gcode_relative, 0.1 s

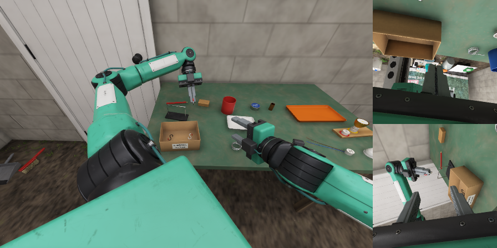R 416 280 212, 14 94 -31, -1 -31 -95, 56. L 427 557 164, -24 -65 -72, 91 -42 8, 2. Camera 98 75 548, 38 63 -68, 85 -52 0

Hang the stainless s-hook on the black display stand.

T1 G91 G1 X-0.2 Y-0.4 Z0.1
T2 G91 G1 X0.4 Y9.2 Z-0.6 A0.9 B-0.2 C-1.3 S0.0
